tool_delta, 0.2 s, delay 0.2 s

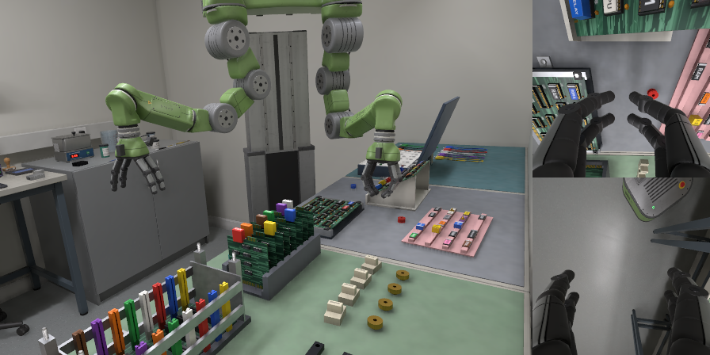R -400 284 1060, 0 100 0, 92 0 -38, 126, tips 18 -74 147, 18 74 147, -18 74 147, -18 -74 147. L 319 346 1062, -9 99 -11, 82 1 -58, 19, tips 18 18 146, 18 -17 146, -18 -17 146, -18 17 147. Base. Camera 425, -2 26 97, 100 6 0

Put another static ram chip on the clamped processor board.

R499501500500500500500m500500500 L521618505499501505501t500500500i500499500m500499500r500501500 B500500500
